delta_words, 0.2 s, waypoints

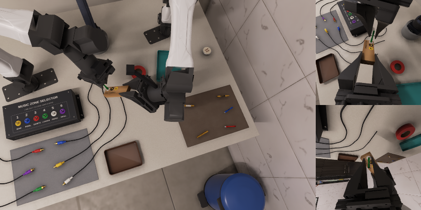R -140 693 295, 48 82 -30, 52 1 85, 18. L -64 670 267, -74 67 8, 27 18 95, 33. Camera 811, 7 95 31, 100 -7 0

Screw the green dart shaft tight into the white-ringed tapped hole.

R left 1 tipnear 12 ccw 20 tipleft 7 close 1 L right 0 close 5
